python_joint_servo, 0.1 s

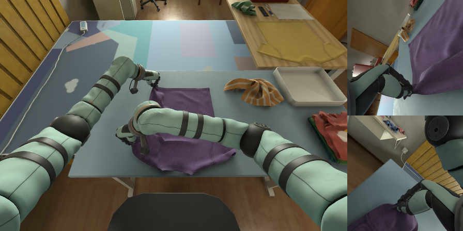R joints 57 10 -64 94 67 -75 28, 359 158 845, 0 0 -100, 21 98 0, 0, tips 13 30 105, 19 41 105, 7 44 106. L joints 57 17 -23 49 77 -64 -40, 659 92 830, 24 0 -97, -41 90 -10, 0, tips 10 -33 105, 18 -38 104, 3 -42 106. Torso joints 257. Base. Head 0 50. Camera 127 1 1371, 55 0 -83, 0 -100 0
right.servo_j([0.998, 0.173, -1.118, 1.643, 1.166, -1.303, 0.488])
right.gripper.move(0.000)
right.move_thumb(0.013, 0.030, 0.105)
right.move_index(0.019, 0.041, 0.105)
right.move_middle(0.007, 0.044, 0.106)
left.servo_j([0.994, 0.301, -0.399, 0.858, 1.348, -1.109, -0.695])
left.gripper.move(0.000)
left.move_thumb(0.010, -0.033, 0.105)
left.move_index(0.018, -0.038, 0.104)
left.move_middle(0.003, -0.042, 0.106)
torso.move(0.257)
base.move(0.000, 0.000, 0.000)
head.move(0.001, 0.874)

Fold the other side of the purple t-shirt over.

right.servo_j([0.997, 0.185, -1.116, 1.658, 1.171, -1.308, 0.491])
right.move_thumb(0.016, 0.064, 0.088)
right.move_index(0.014, 0.019, 0.093)
right.move_middle(0.004, 0.032, 0.100)
left.servo_j([0.999, 0.297, -0.401, 0.857, 1.345, -1.110, -0.687])
left.move_thumb(0.017, -0.065, 0.089)
left.move_index(0.014, -0.020, 0.094)
left.move_middle(0.004, -0.030, 0.100)
head.move(0.003, 0.871)
